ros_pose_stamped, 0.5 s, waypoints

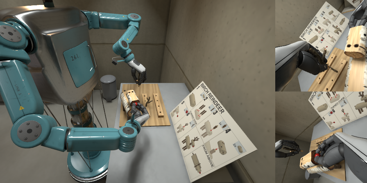R 439 -91 1013, -52 86 0, 74 45 -50, 9, tips 16 34 123, 24 57 125, 6 59 125. L 414 83 1042, 4 2 -100, -99 11 -4, 3, tips 15 -36 124, 24 -53 126, 6 -54 125. Base. Camera 550 -574 1460, -17 79 -59, 97 22 1
right_pose: {position: {x: 0.4393, y: -0.0909, z: 1.0129}, orientation: {x: -0.494, y: -0.505, z: -0.176, w: 0.686}}
right_gripper: {position: 0.0087}
right_thumb: {thumb_x: 0.0158, thumb_y: 0.0344, thumb_z: 0.1232}
right_index: {index_x: 0.0235, index_y: 0.0571, index_z: 0.1245}
right_middle: {middle_x: 0.0061, middle_y: 0.0590, middle_z: 0.1248}
left_pose: {position: {x: 0.4141, y: 0.0831, z: 1.0421}, orientation: {x: -0.667, y: 0.745, z: -0.008, w: 0.020}}
left_gripper: {position: 0.0031}
left_thumb: {thumb_x: 0.0150, thumb_y: -0.0357, thumb_z: 0.1240}
left_index: {index_x: 0.0242, index_y: -0.0533, index_z: 0.1260}
left_middle: {middle_x: 0.0060, middle_y: -0.0543, middle_z: 0.1245}
base: {forward: 0.0000, left: 0.0000, turn_left: 0.000}

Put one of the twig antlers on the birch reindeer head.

right_pose: {position: {x: 0.4392, y: -0.0909, z: 1.0129}, orientation: {x: -0.494, y: -0.505, z: -0.175, w: 0.686}}
right_gripper: {position: 0.0000}
right_thumb: {thumb_x: 0.0173, thumb_y: 0.0494, thumb_z: 0.1184}
right_index: {index_x: 0.0214, index_y: 0.0481, index_z: 0.1216}
right_middle: {middle_x: 0.0061, middle_y: 0.0516, middle_z: 0.1213}
left_pose: {position: {x: 0.4020, y: 0.0441, z: 1.0733}, orientation: {x: -0.490, y: 0.872, z: -0.016, w: 0.013}}
left_gripper: {position: 0.0000}
left_thumb: {thumb_x: 0.0170, thumb_y: -0.0453, thumb_z: 0.1212}
left_index: {index_x: 0.0225, index_y: -0.0474, index_z: 0.1237}
left_middle: {middle_x: 0.0062, middle_y: -0.0511, middle_z: 0.1231}
base: {forward: 0.0001, left: -0.0001, turn_left: 0.000}
